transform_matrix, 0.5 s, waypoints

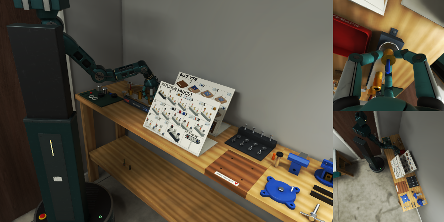R 257 -512 97, 1 1 -100, -60 80 0, 31, tips 0 -24 151, 20 12 151, -21 12 152. Base. Camera -1285 -526 791, 89 -6 -45, -4 -100 5
matrix: -0.803 -0.596 0.008 0.257 -0.596 0.803 0.006 -0.512 -0.010 0.000 -1.000 0.097; gripper: 0.031; thumb: 0.000 -0.024 0.151; index: 0.020 0.012 0.151; middle: -0.021 0.012 0.152
base: 0.000 0.000 0.000

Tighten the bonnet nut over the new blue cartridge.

matrix: -0.264 -0.965 -0.006 0.258 -0.965 0.264 0.006 -0.512 -0.004 0.007 -1.000 0.096; gripper: 0.034; thumb: 0.000 -0.025 0.151; index: 0.021 0.012 0.151; middle: -0.022 0.013 0.152
